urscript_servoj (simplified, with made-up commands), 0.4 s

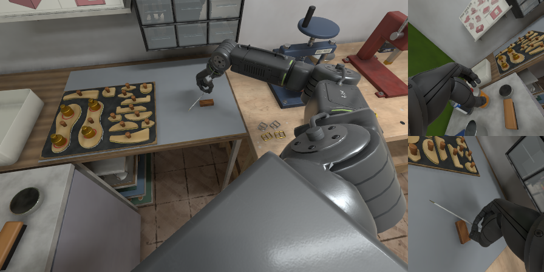R joints 38 67 -46 90 65 -57 13, 531 -411 83, -14 -2 -99, 99 10 -14, 0, tips 14 33 91, 16 44 92, 6 37 59, -8 34 53, -18 33 48. L joints 36 121 -48 140 58 -14 49, 400 338 283, 33 -9 -94, -91 24 -34, 30, tips 13 -18 105, 20 -61 106, 6 -61 106, -8 -34 55, -18 -33 50. Torso joints 843. Base. Head -40 56. Camera 107 -46 601, 43 -36 -83, -64 -77 0
right: servoj([0.6694, 1.1642, -0.7952, 1.5683, 1.1383, -0.9939, 0.2192])
right: rq_move(255)
right: set_thumb([0.014, 0.033, 0.091])
right: set_index([0.016, 0.044, 0.092])
right: set_middle([0.006, 0.037, 0.059])
right: set_ring([-0.008, 0.034, 0.053])
right: set_little([-0.018, 0.033, 0.048])
left: servoj([0.6334, 2.1206, -0.8458, 2.4473, 1.0059, -0.2387, 0.8543])
left: rq_move(159)
left: set_thumb([0.013, -0.018, 0.105])
left: set_index([0.020, -0.061, 0.106])
left: set_middle([0.006, -0.061, 0.106])
left: set_ring([-0.008, -0.034, 0.055])
left: set_little([-0.018, -0.033, 0.050])
set_torso([0.843])
set_base([0.000, 0.000, 0.0000])
set_head([-0.6995, 0.9785])

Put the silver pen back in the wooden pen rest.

right: servoj([0.3819, 1.3012, -0.7134, 1.6763, 0.8447, -0.7423, 1.0421])
right: set_thumb([0.015, 0.034, 0.090])
right: set_index([0.016, 0.043, 0.092])
right: set_middle([0.005, 0.037, 0.059])
right: set_ring([-0.008, 0.034, 0.054])
left: servoj([0.6320, 2.1183, -0.8437, 2.4460, 1.0060, -0.2411, 0.8543])
left: set_index([0.020, -0.062, 0.105])
left: set_little([-0.017, -0.033, 0.050])
set_head([-0.6969, 0.9782])
